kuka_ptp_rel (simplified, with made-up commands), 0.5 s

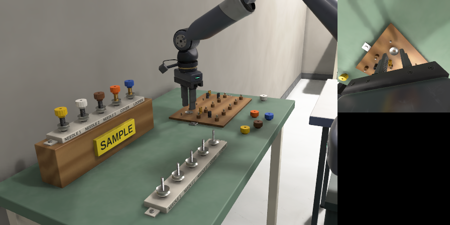R joints 2 57 63 0 60 -62, 628 -15 42, 0 0 -100, 87 -49 0, 35. Torso joints 529. Base. Camera 123 930 410, 50 -80 -35, -86 -51 -5

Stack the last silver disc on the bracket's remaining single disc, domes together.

PTP_REL {A1 0.07, A2 1.82, A3 -0.04, A4 0.00, A5 -1.78, A6 -0.07}
